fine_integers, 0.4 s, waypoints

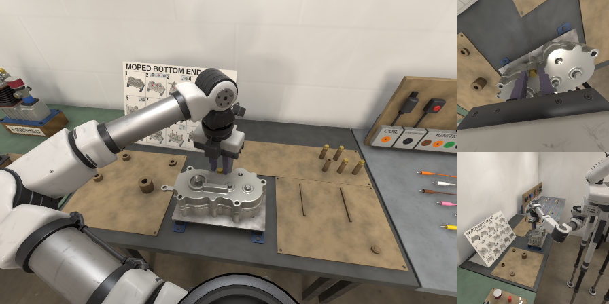R 604 74 968, -1 -1 -100, -27 -96 1, 23. Base. Camera 251 10 1388, 70 8 -71, 12 -99 0
60449,7384,96843,31058,-4213,-91,2338,0,0,0

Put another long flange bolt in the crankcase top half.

60444,7388,97137,30491,7363,-85,2338,0,0,0
